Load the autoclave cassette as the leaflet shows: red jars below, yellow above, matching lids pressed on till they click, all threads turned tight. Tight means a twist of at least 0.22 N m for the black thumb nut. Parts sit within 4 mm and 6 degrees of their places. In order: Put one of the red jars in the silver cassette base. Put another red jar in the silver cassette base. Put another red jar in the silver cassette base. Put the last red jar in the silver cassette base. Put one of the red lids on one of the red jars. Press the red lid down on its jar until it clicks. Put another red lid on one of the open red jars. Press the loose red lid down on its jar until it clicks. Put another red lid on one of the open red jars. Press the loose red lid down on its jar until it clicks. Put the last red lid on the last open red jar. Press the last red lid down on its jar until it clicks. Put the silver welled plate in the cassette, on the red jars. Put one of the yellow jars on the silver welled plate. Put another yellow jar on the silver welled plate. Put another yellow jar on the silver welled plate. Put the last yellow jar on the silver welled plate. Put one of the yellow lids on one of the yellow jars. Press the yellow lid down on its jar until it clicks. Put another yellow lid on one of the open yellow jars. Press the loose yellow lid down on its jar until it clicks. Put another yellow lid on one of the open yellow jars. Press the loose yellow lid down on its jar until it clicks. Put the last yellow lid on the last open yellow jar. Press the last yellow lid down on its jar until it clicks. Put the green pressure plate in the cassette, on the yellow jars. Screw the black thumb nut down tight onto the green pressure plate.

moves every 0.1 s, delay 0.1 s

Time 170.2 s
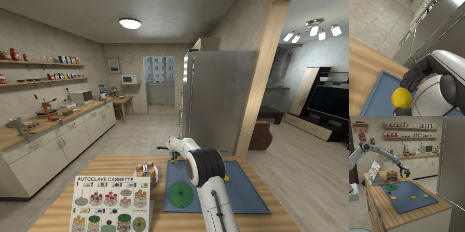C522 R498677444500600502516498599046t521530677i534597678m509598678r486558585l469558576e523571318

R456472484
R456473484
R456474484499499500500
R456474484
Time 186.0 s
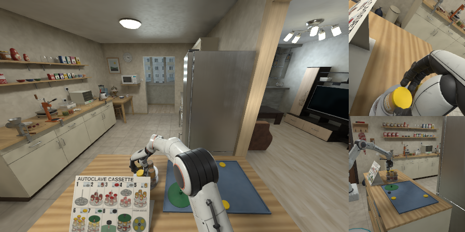C522 R441668405499600500406499535050t522530677i534601678m509601678r486559583l469558575e515567311

Rt500497500
Rt500499500i500502500m500503500r500499503l500499502
R501497499i500502500l499500504
R501492499r501497505l501498507
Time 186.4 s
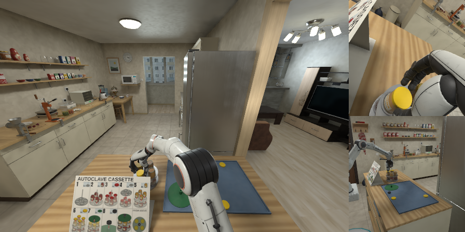C522 R441668405499600500406499535055t522528677i534604678m509604678r486558585l469558576e515567311

R501488499r500497505
R501490499r500498504l501498504
R501495498t500503500i500497500m500497500r500501505l501499503
R499498499t500509500i500491500m500491500r500502504
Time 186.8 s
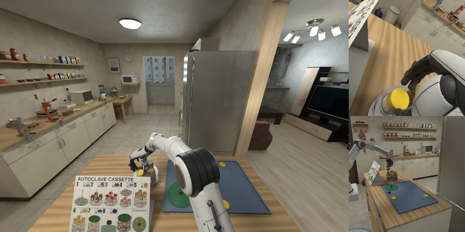C522 R441664405499600500406499535056t522528677i534605678m509605678r486555590l469555583e515566310

R498499499t500512500i500488500m500488500
Rt500511500i500488500m500488500
Rt500511500i500487500m500487500
R501499499t500510500i500494500m500494500
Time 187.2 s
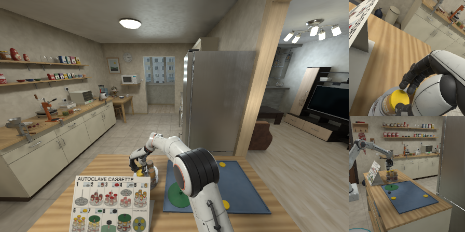C522 R440664405499600500406499535028t522541677i534591678m509591678r486557594l470555585e515567310

R501500499t500503500i500495500m500495500
R501503499i500498500m500499500
R501506499t500503499i499496499m500496499r500500498l500501498
R501509498t500505499i499496499r500500496l501500496
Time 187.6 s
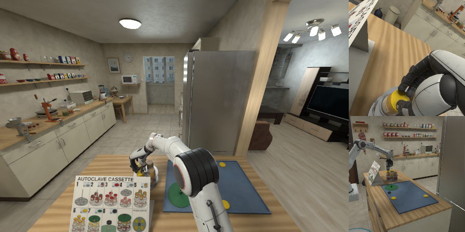C522 R440665405499600500406499535016t522547677i534584678m509584678r486557594l470555585e515567310

R502513498m500497499r500500496l501500496
R502515499r500500496l501501496
R502516499t500506498r500500496l500501496
Rr500500496
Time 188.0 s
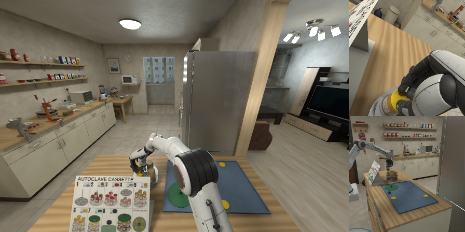C522 R440665406499600500406499535013t522547677i534582678m509581677r486557588l470556579e514567311

Rt500506499r500501496l500501497
hold
hold
R501508499t500505499i500499500m500501500r499501500
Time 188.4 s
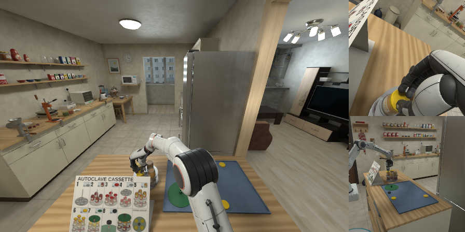C522 R440665406499600500406499535013t522547676i534582678m509581677r486558584l470557576e514567312

R503498498t500502499i500501500m500503500r499499503l500499502
R511481496t499499500i500504500m500506501r500500506
R522464494501499501500t499496501r500500505l501498508
R537465491t499491501i500509500m500508500r500500503
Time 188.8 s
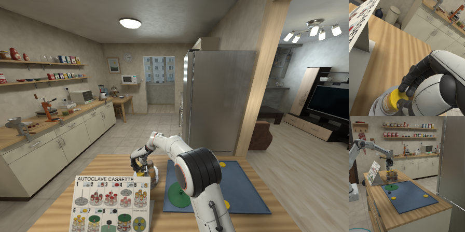C522 R443660404499600500406499535016t522548676i534585678m509586678r486557588l469556578e516565309

R548482488500498500500t500487500i500512500m500512500r500500503
R552497487t500484500i500515500m500515500r500500503
R553505487499498499500t500486500i500514500m500514500r500500503
R554510487499498499500
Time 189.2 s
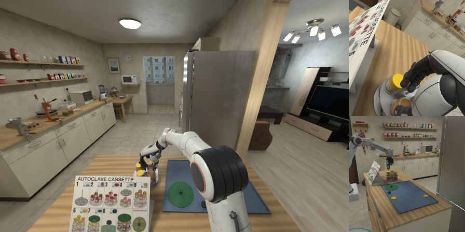C522 R462654400498600501406498533047t521532677i534601678m509601678r486557592l470555584e525558301

R555512487499498499500
R554514487499498499500
R553514487499498499500
R554515487499498499500
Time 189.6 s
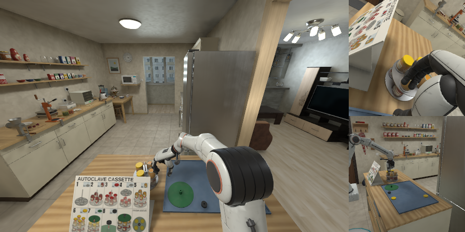C522 R485660395498600502405498530059t521527677i534607678m509607678r486557594l470555584e533554297

R553514487499498499500
R554515487499498499500
R553515486499498499500
R553515487499498499500
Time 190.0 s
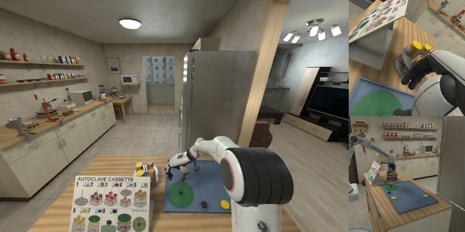C522 R508667390498600502404498527059t521526677i534607678m509607678r486557594l470555584e539553295

R553515487499498499500
R553515487499498499500
R553515486499498499500
R553514487499498499500
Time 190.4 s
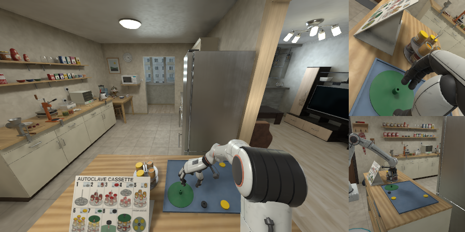C522 R530673384498600502403498525059t521526677i534607678m509607678r486557594l470555584e546554295

R553514487499498498500
R553515487499498498500
R553515487499498499500
R553515487499498499500
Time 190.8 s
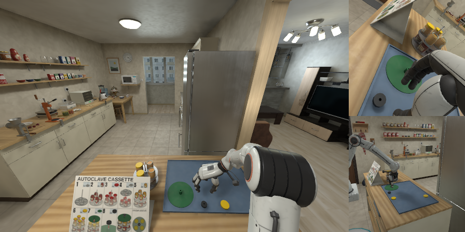C522 R553680379499600502402498522059t521526677i534607678m509607678r486557594l470555584e555556298

R552514488499498499500
R551515488500498499500
R548515488500498499500
R535515490
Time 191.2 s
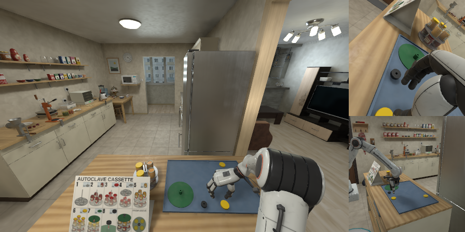C522 R575686374498600502402498519059t521526677i534607678m509607678r486557594l470555584e565561301

R520513494499499498500
R507507498
R501502499
hold
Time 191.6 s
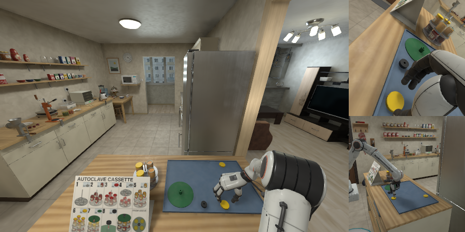C522 R582691372499600501402499518059t521526677i534607678m509607678r486557594l470555584e571564303

hold
R500499499
hold
R499499499
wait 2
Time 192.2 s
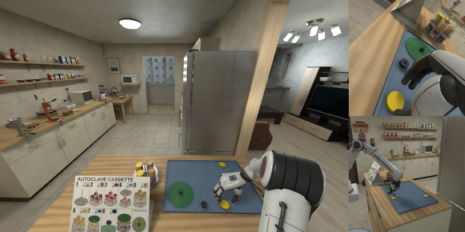C522 R582691372500600501402500518059t521526677i534607678m509607678r486557594l470555584e570564303

hold
R499505499
R499511499
R499516499
R500518499
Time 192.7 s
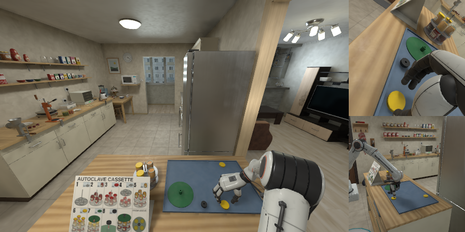C522 R582693372500600501402500518059t521526677i534607678m509607678r486557594l470555584e571565304

R500516499
R500512499t500504500i500498500m500498500
R499507499t500506500i500495500m500495500
R499503499t500506500
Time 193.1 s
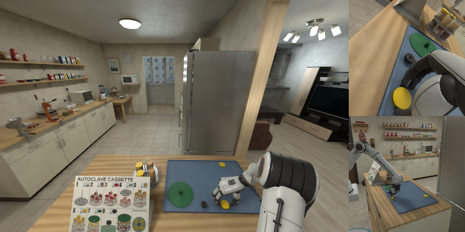C522 R582700372500600501402500518058t521527677i534606678m509606678r486557594l470555584e573568307

R499502499t500505500i500496500m500495500
Rt500505500i500496500m500495500
Rt500506500i500496500m500495500
Rt500501499i500495500m500501500
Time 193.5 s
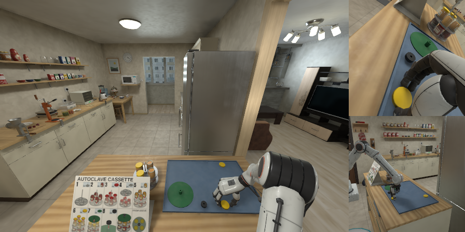C522 R582701372501600501402500518049t521530677i534601678m509600678r486557594l470555584e573568307

R499501499t500503499i500499500m500499500
R498494499t500507499i500499500m500498500r500500499l500500499
R496485501t501509499m500497499r500500496l501500496
R486472505500501500500i500498499m500497499
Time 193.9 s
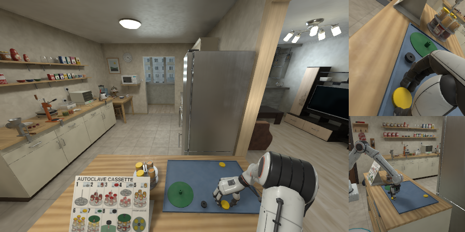C522 R582700372500600501402500518047t521531677i534599678m509599678r486557593l470555584e572568307

R474466510500503500500t500507499i499496499m500496499r500500496l501501496
R463470515500504500500r500500496l500501496
R457478518500504500500r500500496
R454483520500504501500r499501496l500501497
